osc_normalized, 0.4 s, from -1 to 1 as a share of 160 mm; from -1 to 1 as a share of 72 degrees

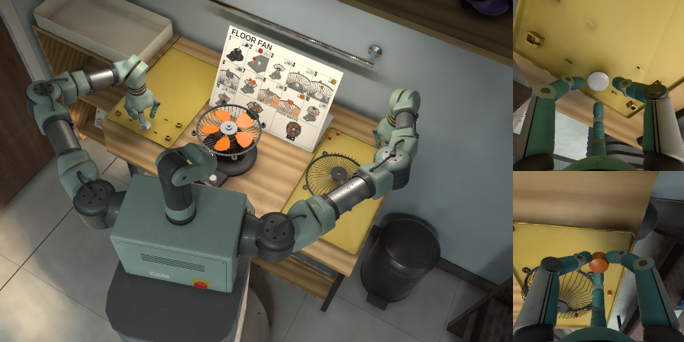R 571 -527 846, 0 0 -100, -69 -73 0, 25, tips 0 -21 146, 18 10 146, -18 10 146. L 531 296 829, 0 0 -100, 76 -65 -1, 47, tips 0 32 146, 27 -16 146, -27 -16 147. Base. Camera -461 -213 2167, 54 6 -84, 18 -98 5

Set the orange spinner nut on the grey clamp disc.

[-0.161, 0.615, 0.219, 0.000, 0.003, 0.433, 0.85, 0.000, 0.000, 0.000, 0.000, 0.000, 0.000, 0.000, 0.000, 0.000, -0.002, 0.000, 0.002, 0.000, 0.000, 0.000, 0.33, 0.000, 0.000, 0.000, 0.000, 0.000, 0.000, 0.000, 0.000, 0.000, 0.000, 0.000, 0.000]
